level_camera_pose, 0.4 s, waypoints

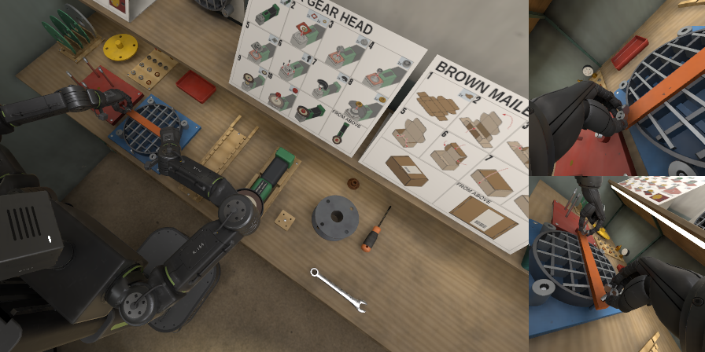R -324 921 474, -9 94 33, -25 -34 91, 10, tips 13 27 104, 20 48 105, 5 50 105, -8 36 47, -18 35 43. L -515 940 616, 3 100 3, -57 4 -82, 11, tips 12 -27 104, 20 -51 106, 6 -50 105, -9 -36 47, -18 -35 43. Base. Camera 1013, 2 94 34, 100 -2 0
R419730369491594533475466591010t500500500i500500500m500500500r500500500l500500500 L371735404503600503443504418011t500500500i500500500m500500500r500500500l500500500 B500500500

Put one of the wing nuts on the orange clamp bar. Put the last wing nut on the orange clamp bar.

R419732370490595531476468592000t501512496i499494498m500495498r500499501 L371735404503600504443504418000t502491497i499508497m500502499l501501501
